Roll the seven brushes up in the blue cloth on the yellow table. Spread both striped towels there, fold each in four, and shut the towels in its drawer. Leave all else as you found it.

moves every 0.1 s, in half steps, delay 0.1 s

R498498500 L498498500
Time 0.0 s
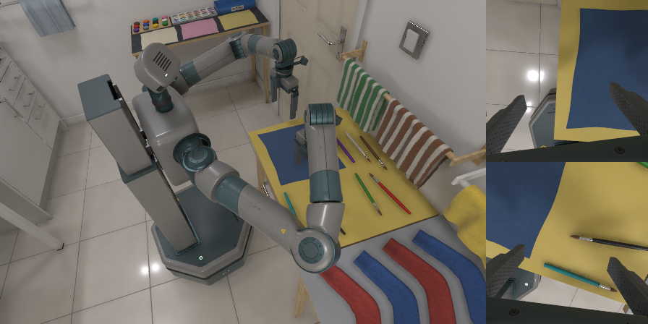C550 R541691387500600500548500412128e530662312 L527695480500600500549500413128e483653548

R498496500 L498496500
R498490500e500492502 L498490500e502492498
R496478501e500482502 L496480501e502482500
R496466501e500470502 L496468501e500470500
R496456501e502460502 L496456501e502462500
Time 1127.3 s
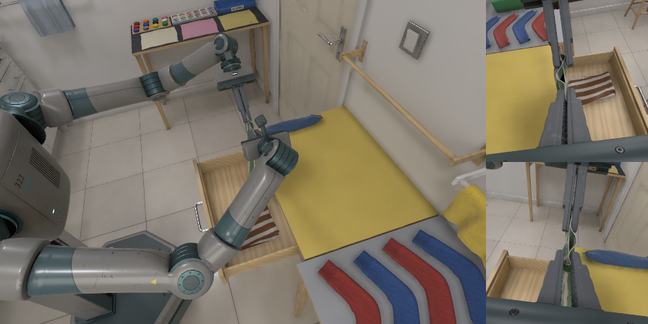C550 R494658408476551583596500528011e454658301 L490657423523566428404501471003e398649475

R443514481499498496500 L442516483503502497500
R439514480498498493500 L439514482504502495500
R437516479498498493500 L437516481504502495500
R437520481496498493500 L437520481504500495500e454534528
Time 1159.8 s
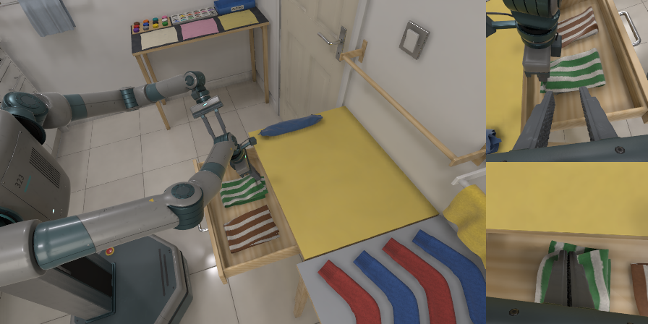C550 R496738422540591508518500402002e448649338 L461702446534572440406521472039e356675494

R506512500501504504500
R512520501500506508500
R516526503501508511500
R516526503501508511500
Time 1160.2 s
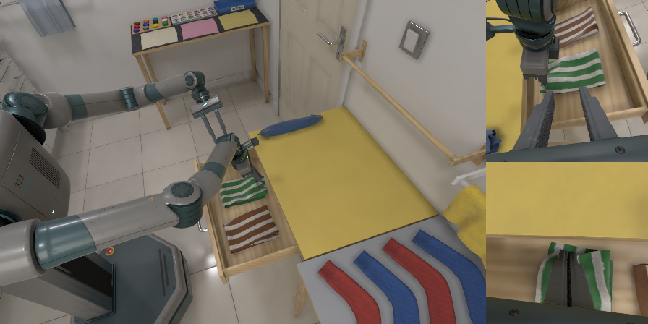C550 R497740422537593507516500401002e446650340 L461702446534572440406521472039e356675494

R512524501502508509515
R509514498500506506511
R505504497499502502524
hold
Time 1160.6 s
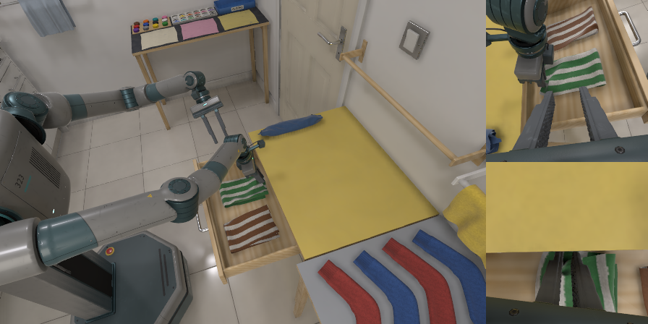C550 R499744423532594505512501401013e443653346 L461702446534573440406521472039e356675494

R502496494500500500518
R501492490
R501486488500500500505
R500482485
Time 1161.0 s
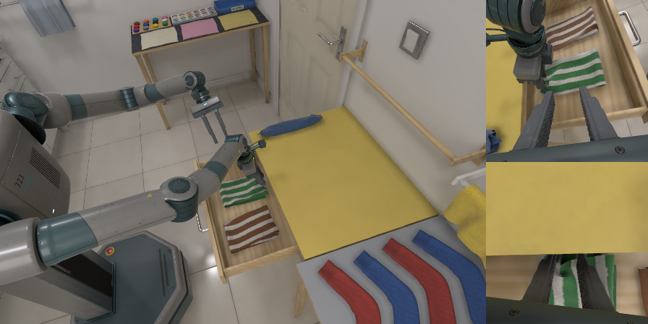C550 R500743422532594505512501401036e442653346 L461702446534572440406521472039e356675494

R500482487
R498486491
hold
R499494496
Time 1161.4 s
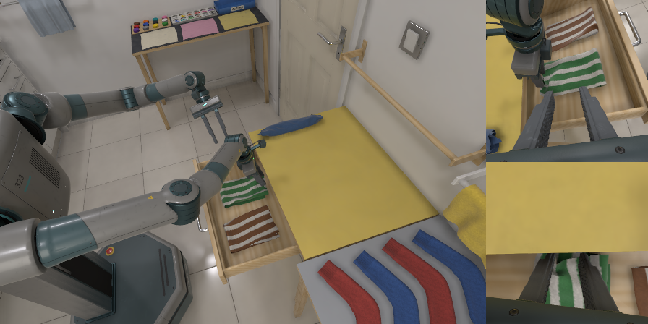C550 R500741421533594505513501401036e444652343 L461702446534572440406521472039e356675494

hold
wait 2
R499502496
R500508492502498501500
R500516492501496502500
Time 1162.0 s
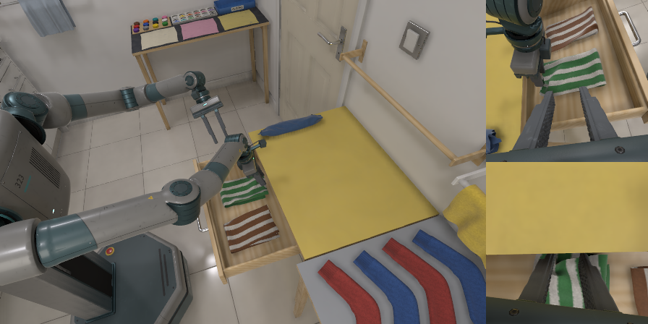C550 R500741421532594505512501401036e444652343 L461702446534572440406521472039e356675494

R500520492501494502500
R500522494501492502500
R499518496
R499512496
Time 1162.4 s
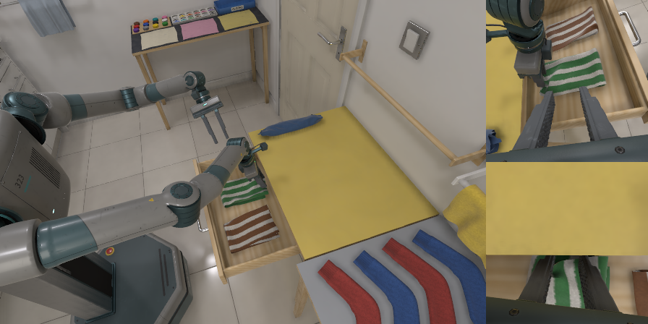C550 R501745420531595507516502401036e444653342 L461702446534572440406521472039e356675494

R499506496499498502500
Re492498512
hold
hold
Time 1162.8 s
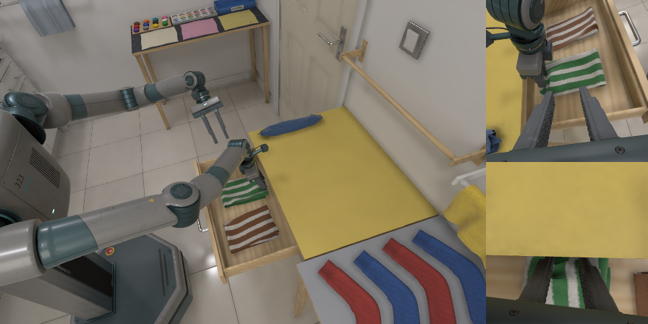C550 R501746420530595507517502401036e443655343 L461702446534572440406521472039e356675494

hold
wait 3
R499500498
R499502498
hold
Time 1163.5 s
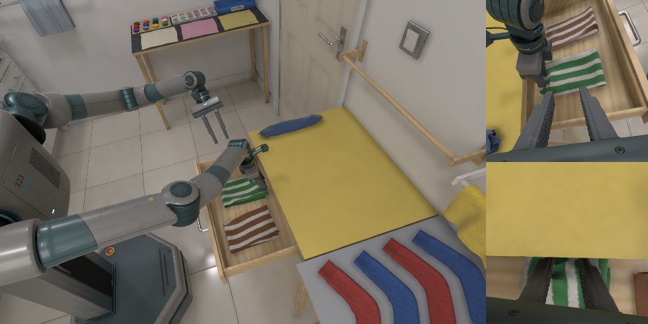C550 R501746420530595507517502401036e444654343 L461702446534572440406521472039e356675494

R497502497501500498495
hold
R497504497
R499504498502500501500
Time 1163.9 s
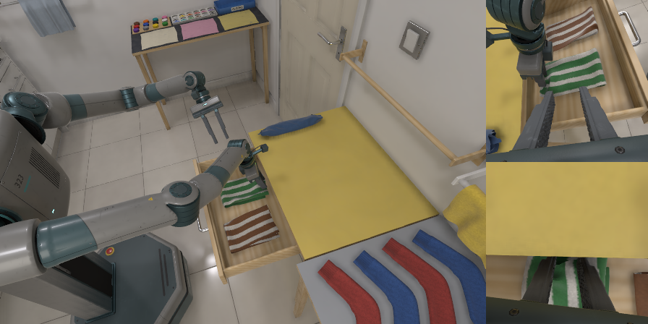C550 R501746420531595507517501401031e443654343 L461702446534572440406521472039e356675494

R497504497502500501495
hold
R496502499502500501496
hold
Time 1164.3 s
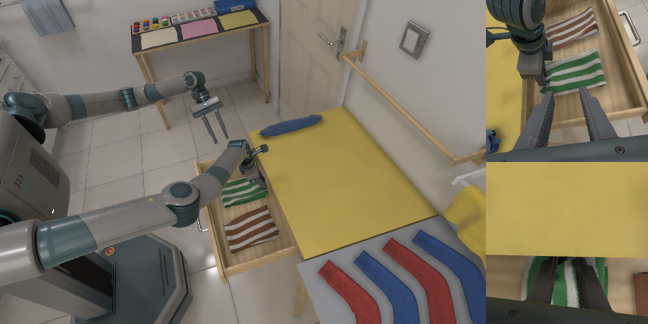C550 R501746419531595507517502401023e444654343 L461702446534572440406521472039e356675494

R498504499500500500495
hold
R496504499500500500495
hold
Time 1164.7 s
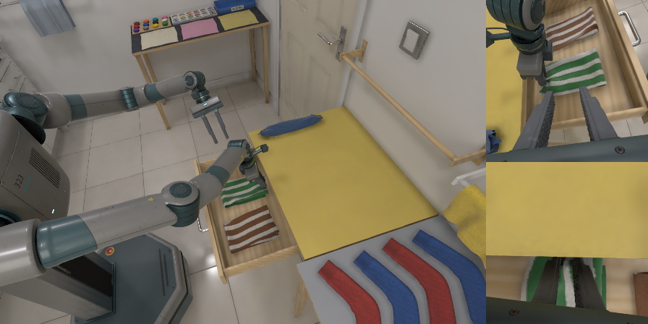C550 R501746419531595507517501401014e443654343 L461702446534572440406521472039e356675494

R496502499502500501496
hold
R497504497502500501497
hold
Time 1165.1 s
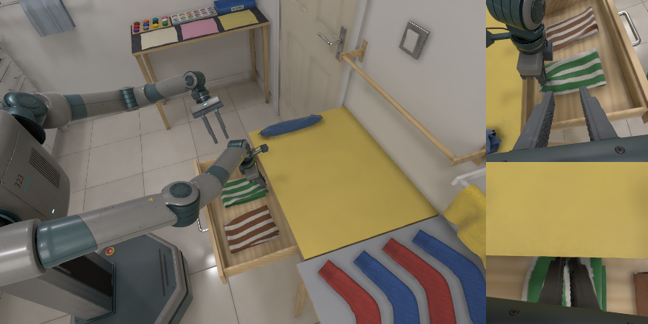C550 R501746420531595507517502401004e444654343 L461702446534572440406521472039e356675494

hold
hold
hold
hold
R497502497
hold
R497504497
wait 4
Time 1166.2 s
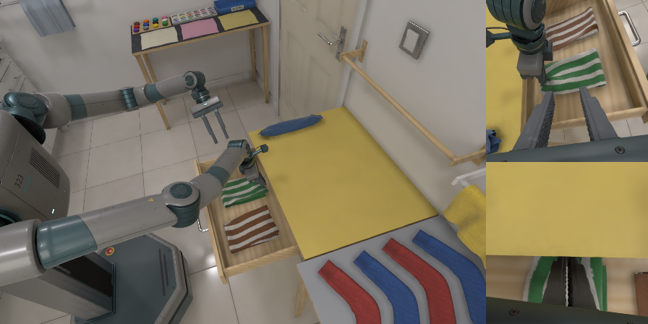C550 R501746420531595507516502401004e444654343 L461702446534572440406521472039e356675494

hold
hold
hold
hold
R497502497
hold
R497504497
hold
hold
hold
R497502497
hold
R497504497
hold
hold
R497502497
hold
R497504497
hold
hold
hold
R497502497
hold
R497504497
hold
hold
hold
hold
hold
hold
hold
R497502497
hold
R497504497
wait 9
R497494497501498498500
R493488496499496496500
R489480495500494494500
R487472494498492491495
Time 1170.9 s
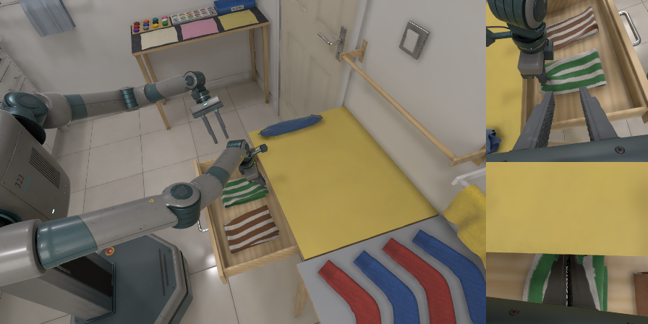C550 R501746420532595507518502402003e444654342 L461702446534572440406521472039e356675494

R483466493499492489500
R483466493499492489500
R483470493501492490500
R485476494500494492500
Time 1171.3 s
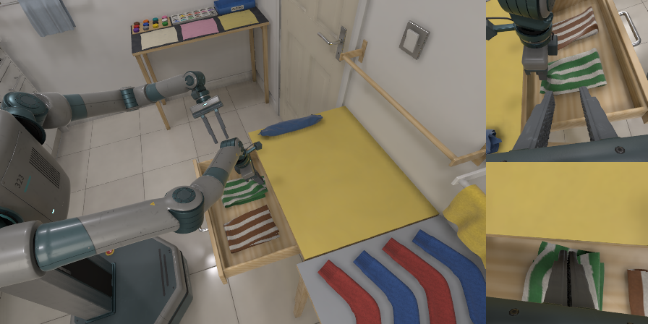C550 R498741419537592509522500403002e448651336 L461702446534572440406521472039e356675494

R489482495
hold
hold
hold
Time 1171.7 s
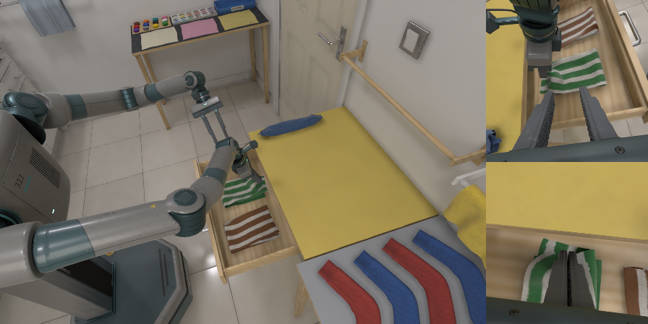C550 R497739418539592509524500403002e449650334 L461702446534572440406521472039e356675494

hold
R502502499499500502500
R506508500501502504500
R510516503500504506500
R513520504502506509500
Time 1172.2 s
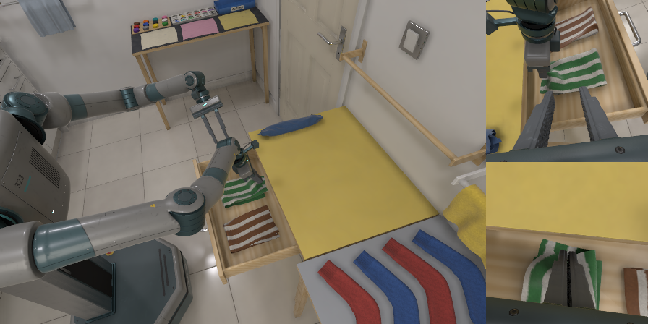C550 R498740419538592509523500403002e449650335 L461702446534572440406521472039e356675494

R513524504501508511500
R514524502501508511500
R512524501500506508500
R508518500500506506500
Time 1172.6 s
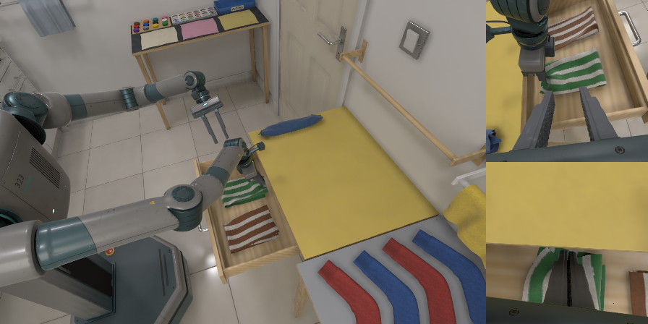C550 R500744419533594508519501402002e446653339 L461702446534573440406521472039e356675494

R502512499501504504500
hold
R499500498
hold
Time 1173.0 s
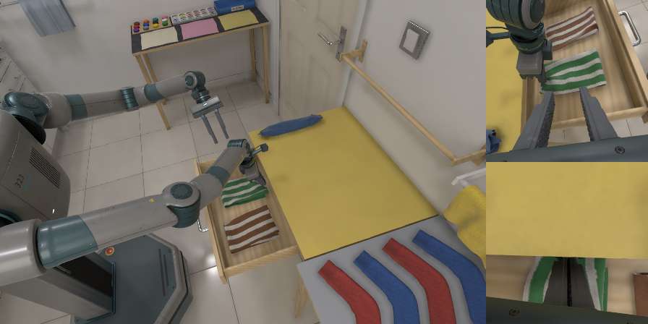C550 R501746420530595507517502402002e444654343 L461702446534572440406521472039e356675494

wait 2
R499498498500500500514
R498498499500500500511
hold
R498498501500500500507
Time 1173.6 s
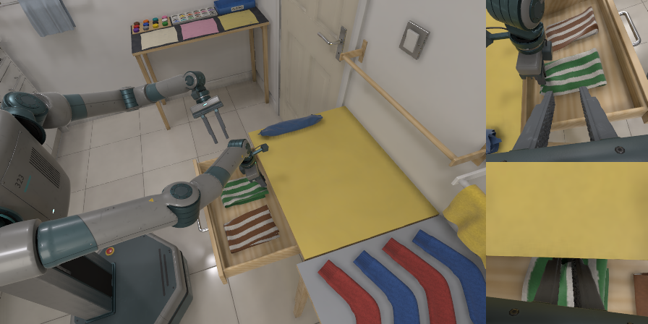C550 R501746420530595507517502402013e443654343 L461702446534572440406521472039e356675494

hold
R498498501500500500507
hold
R498498501500500500506
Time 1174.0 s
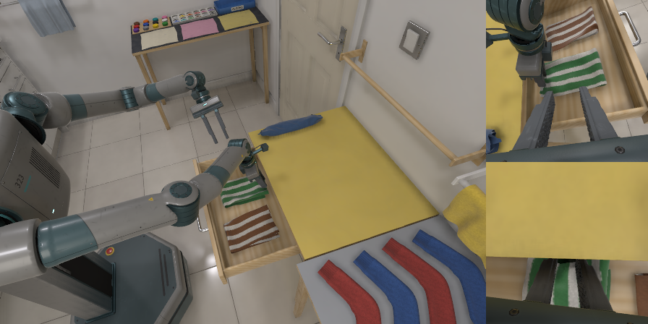C550 R501746420530595507517502402027e443655344 L461702446534572440406521472039e356675494

R498498501
R498498501500500500507
R498498501
hold
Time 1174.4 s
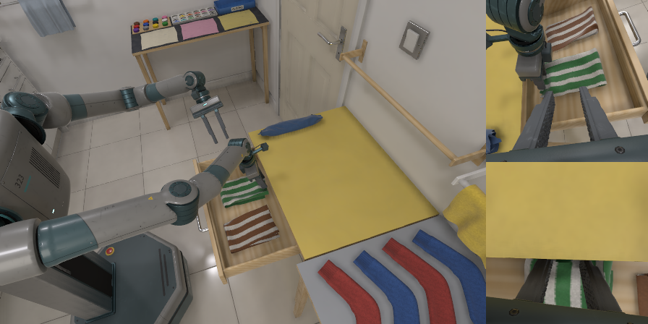C550 R501746421530595507517501402040e442655345 L461702446534572440406521472039e356675494

R498498499
hold
R497492497500498500500
R495484496499498502503
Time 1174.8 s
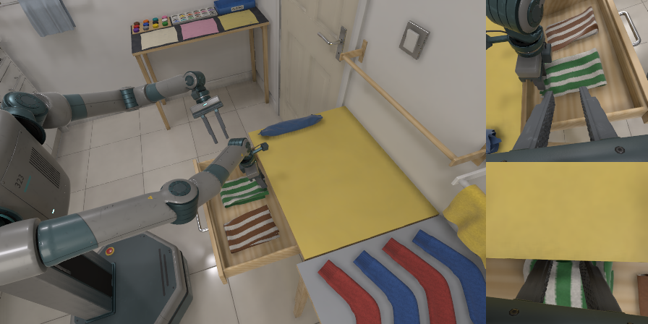C550 R501746421530595507517501402040e442655345 L461702446534572440406521472039e356675494

R491474495499496502500
R487468494499496502504
R483464493499494504500e516474488
R482466490497494503500e514476489
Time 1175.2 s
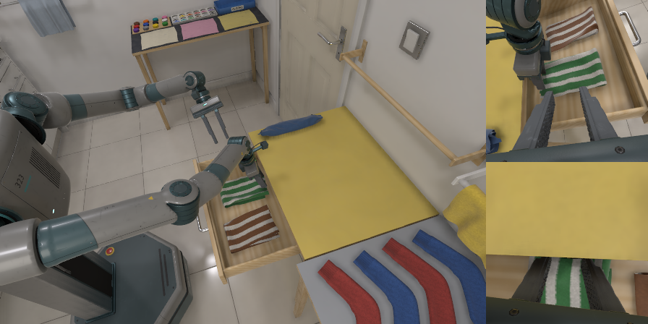C550 R500743421529595507519501402045e444653344 L461702446534572440406521472039e356675494

R484468491
R485474494497496503500
R489482495
R495488494
